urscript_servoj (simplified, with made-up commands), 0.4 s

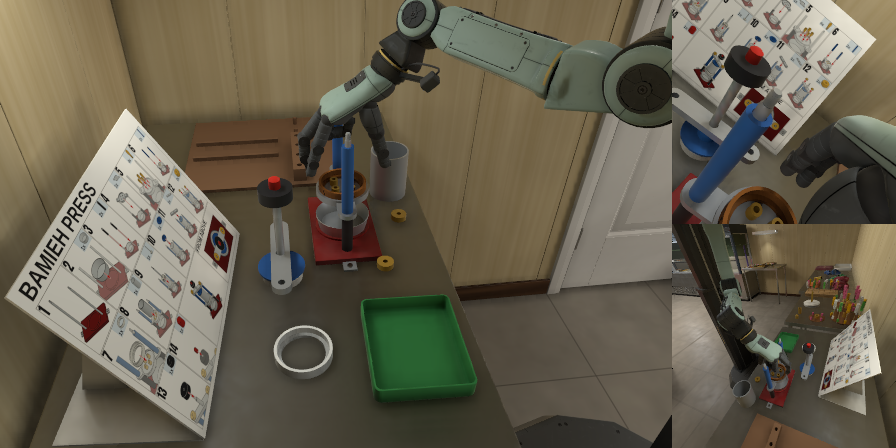R joints 36 15 81 29 -73 -55, 583 -238 929, 0 0 -100, 97 26 -1, 113, tips 19 -10 148, 31 122 150, 8 123 150, -13 48 79. Torso joints 833. Camera 483 564 1408, 12 -79 -61, -99 -14 -1
servoj([0.6355, 0.2601, 1.4077, 0.5088, -1.2703, -0.9521])
rq_move(4)
set_thumb([0.019, -0.010, 0.148])
set_index([0.031, 0.122, 0.150])
set_middle([0.008, 0.123, 0.150])
set_ring([-0.013, 0.048, 0.079])
set_torso([0.833])

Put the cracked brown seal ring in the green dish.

servoj([0.6236, 0.2749, 1.3523, 0.5170, -1.2245, -0.9638])
rq_move(5)
set_thumb([0.019, -0.010, 0.149])
